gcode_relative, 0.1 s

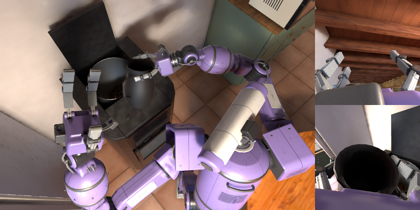R 368 420 1310, -27 94 -20, 87 15 -47, 119. L 16 413 1765, 27 -33 90, -90 -42 11, 128. Camera -160 255 2143, 41 6 -91, 9 -100 -2

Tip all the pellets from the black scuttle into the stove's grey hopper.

T1 G91 G1 X-1.8 Y-4.7 Z-0.6 A-0.1 B-4.0 C0.4 S98.3
